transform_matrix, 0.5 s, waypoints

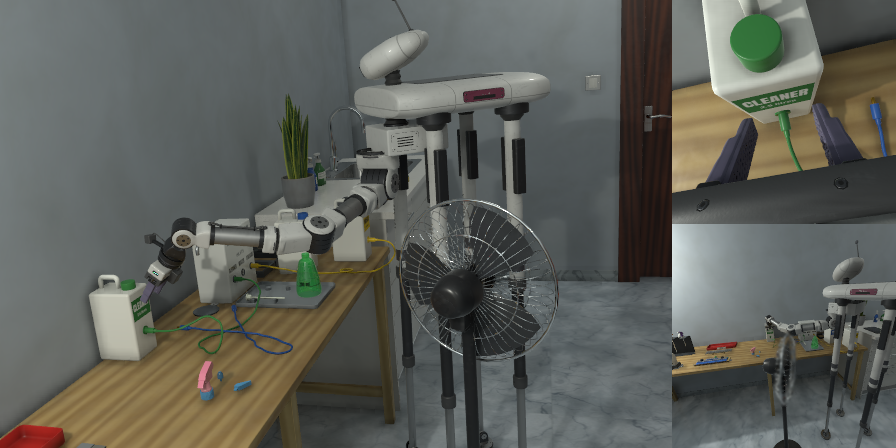R 981 134 184, 49 -38 -79, -56 -82 5, 54. Base. Camera 946 1981 786, -26 -93 -25, -95 29 -9
matrix: 0.667 -0.564 0.488 0.981 -0.419 -0.825 -0.379 0.134 0.616 0.048 -0.786 0.184; gripper: 0.054
base: 0.000 0.000 0.000

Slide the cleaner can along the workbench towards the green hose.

matrix: 0.489 -0.561 0.667 1.037 -0.329 -0.827 -0.455 0.101 0.808 0.003 -0.590 0.281
